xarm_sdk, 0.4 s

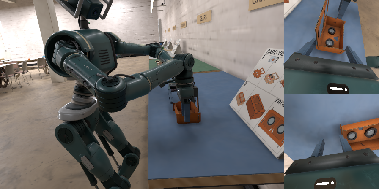R 484 -205 51, 2 -3 -100, -13 99 -3, 49. L 478 -29 55, 11 -81 -58, -99 -13 0, 97. Base. Camera 460 -893 357, -19 94 -29, 98 17 -9
right.set_servo_cartesian([484.0, -204.9, 51.4, -178.1, 0.7, -172.5])
right.set_gripper_position(380)
left.set_servo_cartesian([478.0, -29.4, 55.1, 180.0, -54.5, -82.5])
left.set_gripper_position(749)
base.move(0.0, 0.0, 0.0)

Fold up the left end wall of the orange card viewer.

right.set_servo_cartesian([485.4, -209.6, 61.0, -179.0, 0.5, -172.8])
right.set_gripper_position(70)
left.set_servo_cartesian([477.8, -34.6, 55.0, 180.0, -54.8, -82.5])
left.set_gripper_position(703)
base.move(0.1, 0.0, 0.0)
